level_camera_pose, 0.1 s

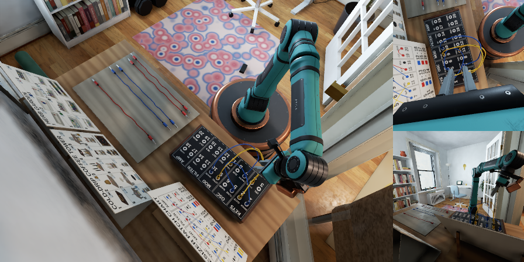R 279 816 271, -26 91 32, 72 -4 69, 21. Base. Camera 1113, 5 89 44, 100 -6 0
R570704318474591532572496569021 B500500500

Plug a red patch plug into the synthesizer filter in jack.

R553706326493596528571485569021
